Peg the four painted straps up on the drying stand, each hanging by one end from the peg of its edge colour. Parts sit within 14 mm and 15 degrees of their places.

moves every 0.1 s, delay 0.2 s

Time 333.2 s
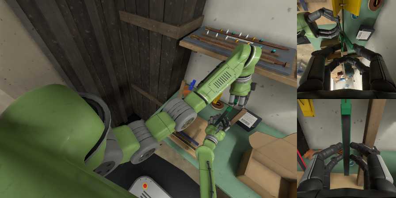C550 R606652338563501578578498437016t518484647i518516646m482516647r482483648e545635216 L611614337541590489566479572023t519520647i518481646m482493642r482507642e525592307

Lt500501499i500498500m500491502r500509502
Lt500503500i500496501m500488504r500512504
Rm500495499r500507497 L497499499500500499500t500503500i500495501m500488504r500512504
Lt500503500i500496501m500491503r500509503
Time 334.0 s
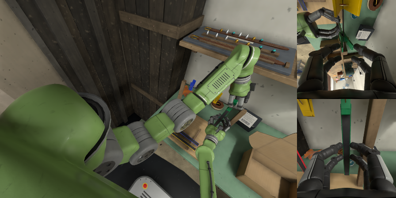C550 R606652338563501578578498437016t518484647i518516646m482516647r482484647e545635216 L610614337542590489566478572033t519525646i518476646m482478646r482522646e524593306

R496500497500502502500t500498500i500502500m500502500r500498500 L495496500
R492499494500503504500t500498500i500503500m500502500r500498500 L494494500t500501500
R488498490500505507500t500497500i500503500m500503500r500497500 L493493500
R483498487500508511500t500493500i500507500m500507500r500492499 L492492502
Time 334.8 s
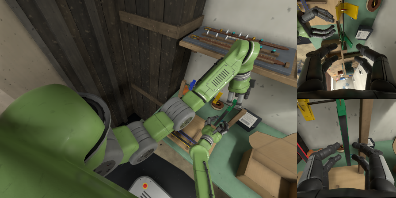C550 R600652332571512569569511428031t518476647i518523647m482523647r482476647e544629213 L607610338542590489566478572046t519531647i518469647m482470647r482531647e523591307

R484502498499511515500 L484492511
R485502501500511515500 L482494512501500499500
R485503501500511515500 L481494512
R484504501499511516500 L480494513
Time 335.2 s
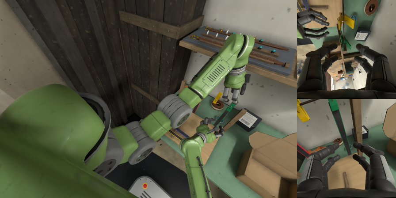C550 R593654328577530557552523418034t518475647i518525647m482525647r482475647e543627216 L602606342542590490566478572046t519531647i518469647m482470647r482531647e520589309

R484504501499512516500 L479495514
R484506501499512515500 L479496514
R484507501499511515500 L479496515501500500500
R483507501499511516500 L478496516
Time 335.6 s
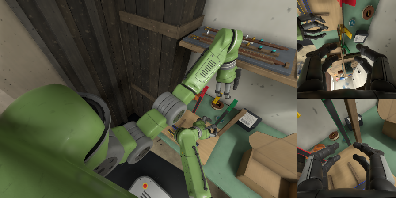C550 R586656328576548543530533410034t518475647i518525647m482525647r482475647e542624224 L594604348543590490565476572046t519531647i518469647m482470647r482531647e516589312

R483508501499511516500 L478497516
R483509501500511515500 L478497515
R483510501500511515500 L478498516501500500500
R483510501499511516500 L479499516
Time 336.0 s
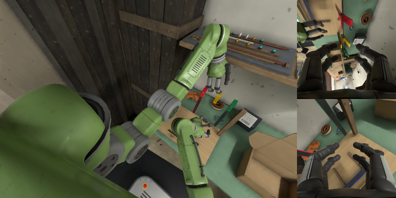C550 R580660328569565530506536407034t518475647i518525647m482525647r482475647e541621232 L586602355543590491565476572046t519531647i518469647m482470647r482531647e511588314

R484510500499511516500 L479499515
R484511500499511515500 L479499515
R485512500499511515500 L480499515501500499500
R486512501500511515500 L481500514
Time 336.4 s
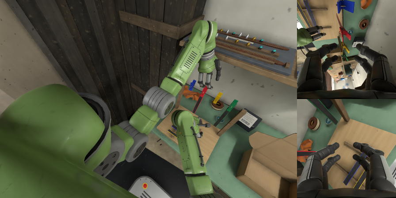C550 R572665328556580519482535408034t518475647i518525647m482525647r482475647e541618239 L578602362543590492565475571046t519531647i518469647m482470647r482531647e507587317

R486513500500511516500 L482500513
R487513500500511516500 L483501512
R489514500500511515500 L484501511
R490514500499511515500 L485501511
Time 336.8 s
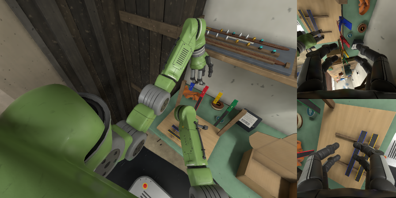C550 R566671328539591511460528413034t518475647i518525647m482525647r482475647e542617244 L571602369544589492565474571046t519531647i518469647m482470647r482531647e503586320

R491514500499511515500 L487501509
R492514500500510514500 L488502507501499500500
R494512500500508512500 L490503506
R495508499500506509500 L493502504
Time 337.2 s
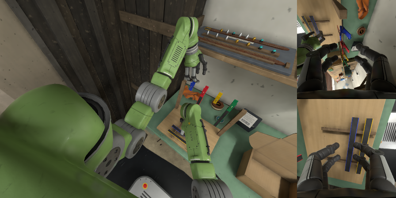C550 R561677329519598505440515421034t518475647i518525647m482525647r482475647e545617248 L565602374544589493565474571046t519531647i518469647m482470647r482531647e500586322

R496505499500504506500 L495501501
R497504499500502504500
hold
hold
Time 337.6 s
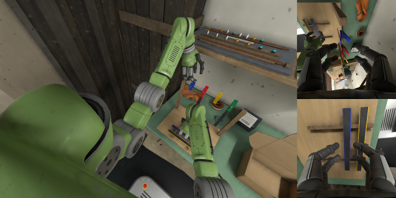C550 R559681329505600504431506427034t518475647i518525647m482525647r482475647e547619249 L563603376544589494565473571046t519531647i518469647m482470647r482531647e499586323

hold
hold
hold
R499500499
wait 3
R498507499t500505500i500495500m500494500r500506500
R498513499500501499500
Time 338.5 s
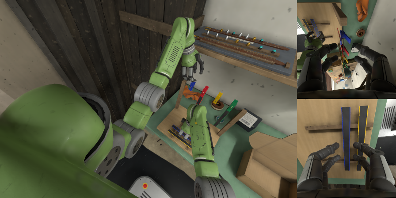C550 R559682329503600504431505428034t518475647i518525647m482525647r482475647e547619249 L563603376544590494565473571046t519531647i518469647m482470647r482531647e499586323

R499514499t500505500i500495500m500494500 L498500499
R499510499501500500500t500505500i500495500m500494500r500506500
R499506499t500505500i500495500m500494500r500506500
Rt500505500i500495500m500494500r500506500
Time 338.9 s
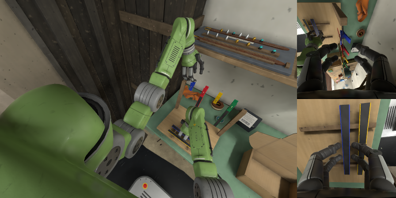C550 R559687328504600504430505428023t518480647i518520647m482519647r482480647e547621249 L563603376544590494565473571046t519531647i518469647m482470647r482531647e499586323

Rt500501500i500499500m500497499r500502499
Rt500504498i500495498m500493497r500506497
hold
R499500499m500494498r500506498
R498495499t500503499
R498489500
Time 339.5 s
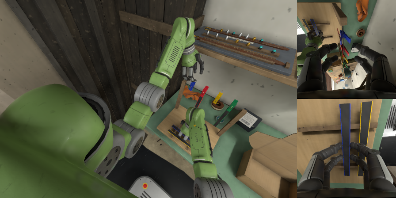C550 R559687328504600504430505428016t518483647i518516646m482516647r482483647e547621248 L563603376544590494565473571046t519531647i518469647m482470647r482531647e499586323

R498485501500499498500
R496485501500497495500
R494487502500494492500 L499504498499500500500
R493489503500492489500 L501509498499500501500
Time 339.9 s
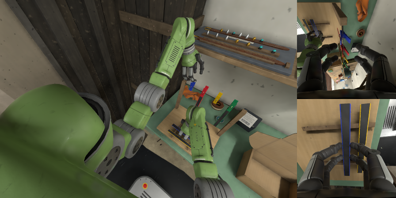C550 R559683329505600504431506428017t518483647i518516646m482516647r482483647e547620248 L563603376544590494565473571046t519531647i518469647m482470647r482531647e499586323

R492489505500491486500 L504513497498501502500
R491488505500490485500 L505514497498501502500
R490488505501489484500 L505516497498500502500
R490489504501489485500 L505516496497500502500
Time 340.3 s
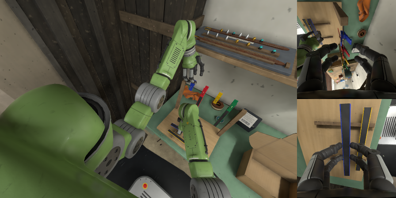C550 R557678330520598506441516421017t518483647i518516646m482516647r482483647e543618249 L564606376543590492565476572046t519531647i518469647m482470647r482531647e500587323

R492491503500491488500 L504513496
R495494503500494491500 L502510498499500501500
R497497502500497495500 L500506499
R498499500
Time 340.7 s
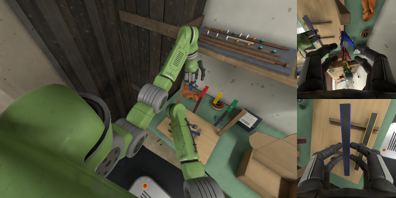C550 R554673332538592511459528413017t518483647i518516646m482516647r482483647e538617248 L568613374540591488566480572046t519531647i518469647m482470647r482531647e502589323

hold
R498500499
R498500499500500499500 Lt500497500i500503500m500503500r500497500
R497498500500497496500 Lt500491500i500508500m500509500r500491500
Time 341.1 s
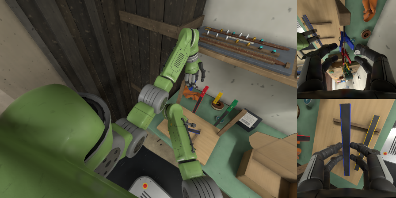C550 R554672333542590512462529412017t518483647i518516646m482516647r482483647e537617248 L568614374539591488566481572046t519531647i518469647m482470647r482531647e503590323

R495496502500494493500 L497500499499500500500t500488500i500512500m500512500r500488500
R493494504501492489500 Lt500488500i500512500m500512500r500488500
R493492507501491486500 L497499499t500493500i500512500m500513500r500487500
R494492508500490485500 Lt500493497i500508497m500507497r500493497
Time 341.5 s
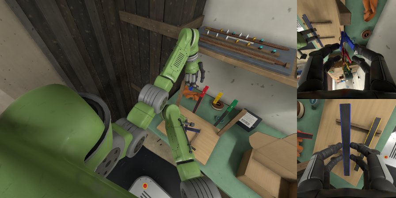C550 R553671334548587515470532410017t518483647i518516646m482516647r482483647e536617248 L568614374539591487566482572029t519523647i518477647m482478647r482522647e502590323

R496492509500490485500 L497500499t500482492i500525489m500520490r500480490
R498493511501490485500 Lt500471485i500538478m500530480r500470480
R499493513501489485500 L498499500t500469483i500540476m500529481r500471481
R500494514500489485500 L498499500t500468483i500534480m500526483r500474483
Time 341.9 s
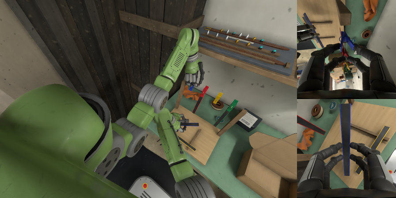C550 R552667338563574523491537407017t518483647i518516646m482516647r482483647e532617248 L568614374539591487567482572022t519521647i518482646m482494642r482506642e502589323

R501493515500490485500 L498498499i500530483m500526484r500474484
R502494516501490485500 L498498499t499472485
R504495517501489485500 L499498500
R505495517501489485500 L500499500i500531482
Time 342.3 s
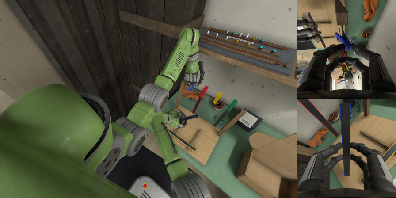C550 R553664345573559534514536408017t518483647i518516646m482516647r482483647e529618250 L569615375539591487567482573010t519515645i518489643m482495641r482505641e503589324

R505496518501490486500 L500499500
R505497519500490486500
R506497519500489485500 L499499501
R506497519501489485500
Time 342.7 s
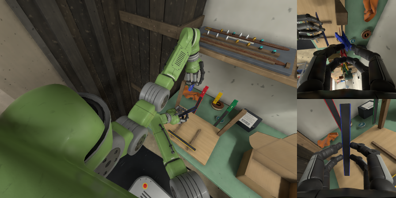C550 R556662354578542546535531412017t518483647i518516646m482516647r482483647e529620252 L569614375538591486566483573010t519514645i518488644m482495641r482505641e504588325

R506499518501489485500
R505500518501489485500
R505500518501489485500
R505500517500489486500
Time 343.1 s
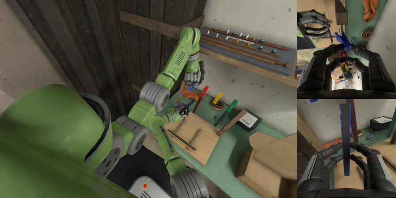C550 R559660362577524559555521419017t518483647i518516646m482516647r482483647e530622254 L569614376538591486566483573010t519514645i518488644m482495641r482505641e504588325

R504501516500490486500
R503502514500491487500
R502501512500492489500
R503500509501494492500
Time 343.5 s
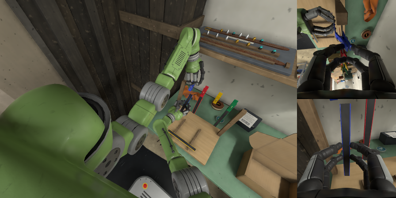C550 R562660370571508570570507429017t518483647i518516646m482516647r482483647e532624256 L569614376538591486566483573010t518514645i518488644m482495641r482505641e504588325

R503500507501495495500
R502500505500497497500
R501500503
R500500501
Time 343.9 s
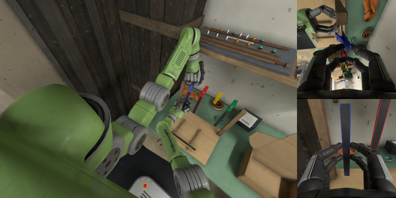C550 R563660375565500576576500435017t518483647i518516646m482516647r482483647e533625258 L569614375538591486566483573010t518514645i518488644m482495641r482505641e504588325

hold
hold
hold
R499496499500498500500
R500492498500497500500
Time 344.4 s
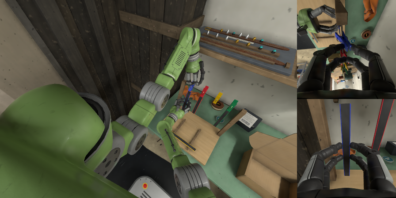C550 R564660375565500576576499435017t518483647i518516646m482516647r482483647e534625259 L569614375538591486566483573010t518514645i518488644m482495641r482505641e504588325

R500488498500498500500
R500486499
R500486501
R500489501
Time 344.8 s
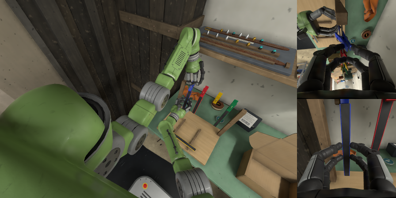C550 R564656375563500578578500437017t518483647i518516646m482516647r482483647e535626256 L569614376538591486566483573010t518514645i518488644m482495641r482505641e504588325

R500494500
hold
hold
hold
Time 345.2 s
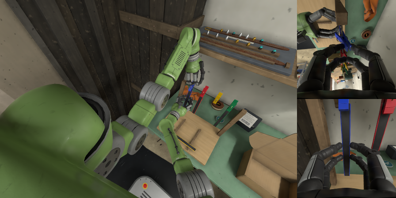C550 R564652375563500578578500437017t518483647i518516646m482516647r482483647e535625255 L569614376538591486566483573010t518514645i518488644m482495641r482505641e504588325

L497500499503500498500t500486494i500517493m500514493r500486493
L496500498504500497500t500501500i500501500m500501500r500499500
L496500498i500499500m500499500r500501500
L496500498t500500499i500501500m500499500r500501500
Rm500494498r500505499 Lt500498498i500505498m500499499r500501499
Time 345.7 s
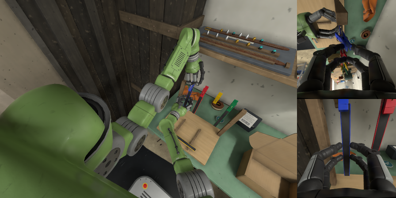C550 R564652375563500578578500437017t518483647i518516646m482516647r482483647e535625255 L569614375539591488566481573014t519516646i518485644m482494642r482506642e503589324

Lt500499498i500503498m500498499r500502499
Lt500503499i500499499m500490502r500510502
Lt500505501i500497501m500487504r500513504
Rt500503499i500496499m500496498r500504499 Lt500505501i500496501m500488504r500512504
